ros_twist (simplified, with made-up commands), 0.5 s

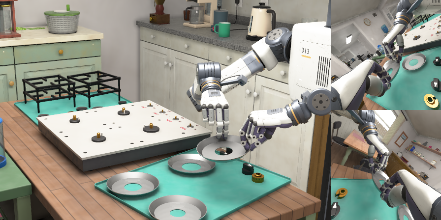R 539 38 142, 16 35 -92, 45 81 38, 0, tips 16 36 123, 25 50 126, 6 49 123, -10 42 56, -22 42 51. L 522 139 140, 27 -28 -92, -69 61 -39, 0, tips 15 -39 123, 24 -53 125, 6 -51 124, -10 -43 56, -22 -41 51. Base. Camera 1379 1080 628, -51 -81 -30, -85 53 1

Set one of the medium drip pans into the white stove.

right_twist: {linear: {x: 0.000, y: 0.000, z: 0.045}, angular: {x: 0.00, y: 0.00, z: 0.00}}
right_gripper: {position: 0.000}
right_thumb: {thumb_x: 0.000, thumb_y: 0.000, thumb_z: 0.000}
right_index: {index_x: 0.000, index_y: 0.000, index_z: 0.000}
right_middle: {middle_x: 0.000, middle_y: 0.000, middle_z: 0.000}
right_ring: {ring_x: 0.000, ring_y: 0.000, ring_z: 0.000}
right_little: {little_x: 0.000, little_y: 0.000, little_z: 0.000}
left_twist: {linear: {x: 0.001, y: 0.000, z: 0.045}, angular: {x: 0.00, y: 0.00, z: 0.00}}
left_gripper: {position: 0.000}
left_thumb: {thumb_x: 0.000, thumb_y: 0.000, thumb_z: 0.000}
left_index: {index_x: 0.000, index_y: 0.000, index_z: 0.000}
left_middle: {middle_x: 0.000, middle_y: 0.000, middle_z: 0.000}
left_ring: {ring_x: 0.000, ring_y: 0.000, ring_z: 0.000}
left_little: {little_x: 0.000, little_y: 0.000, little_z: 0.000}
cmd_vel: {linear: {x: 0.000, y: 0.000}, angular: {z: 0.000}}
